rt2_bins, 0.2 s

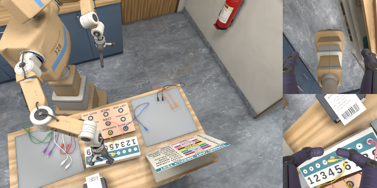R 398 -668 170, 13 -30 -95, -92 32 -23, 22, tips 0 -20 130, 0 19 131. L 347 -18 266, 0 0 -100, 0 -100 0, 126, tips 0 75 146, 0 -74 147. Base. Camera 559 -864 1310, 3 48 -88, 100 0 3

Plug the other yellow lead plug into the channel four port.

0 132 137 126 154 113 70 210 128 128 128 128 128 128 128 128 128 128 128 128 0 128 128 128 128 128 128 128 128 128
